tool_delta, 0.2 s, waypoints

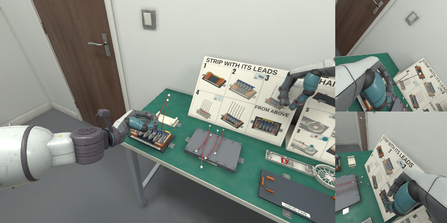R 439 333 482, -22 95 -21, -22 17 96, 14, tips 21 40 153, 30 75 154, 6 75 154. L -35 404 461, 95 22 21, 26 -22 -94, 0, tips 24 -50 133, 28 -65 135, 9 -54 85. Base. Camera 531, 0 61 79, 100 0 0

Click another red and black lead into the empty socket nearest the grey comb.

R500500501500499500499t500501500i500501500m500500500 L491462511496514501500t500498499i500501500m500500500 B500500500
